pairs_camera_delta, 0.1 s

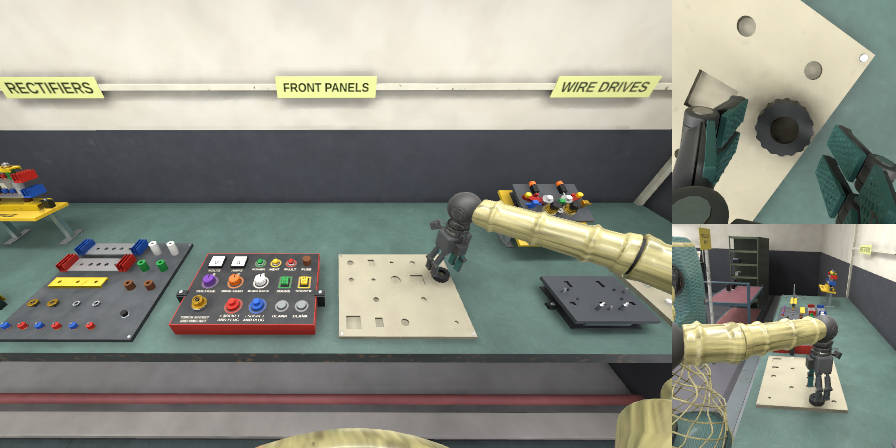R 352 138 858, 0 79 61, 97 -16 20, 73. Base. Head -12 38. Camera 1500, 0 -79 -61

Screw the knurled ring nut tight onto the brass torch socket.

position x=+0 y=+5 z=+3 | base forward=+0 left=+0 turn_left=+0.0 | head pan=+0.1 tilt=+0.0
